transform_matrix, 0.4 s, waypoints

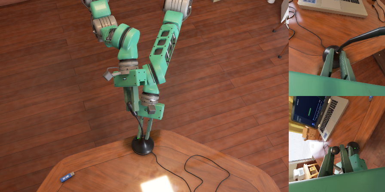R 651 -262 195, 75 -17 -64, -60 -57 -56, 18. L 687 -241 53, 63 -39 -67, -53 -85 0, 18. Camera 1163 -400 1039, -54 19 -82, 33 94 0
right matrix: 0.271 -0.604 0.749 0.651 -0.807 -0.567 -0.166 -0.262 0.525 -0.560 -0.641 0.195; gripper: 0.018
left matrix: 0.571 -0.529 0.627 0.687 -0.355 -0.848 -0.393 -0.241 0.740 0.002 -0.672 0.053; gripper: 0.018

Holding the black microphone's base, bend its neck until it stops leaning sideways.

right matrix: 0.270 -0.603 0.750 0.651 -0.807 -0.567 -0.166 -0.262 0.526 -0.560 -0.640 0.195; gripper: 0.040
left matrix: 0.571 -0.529 0.627 0.686 -0.355 -0.848 -0.393 -0.240 0.740 0.002 -0.672 0.050; gripper: 0.040
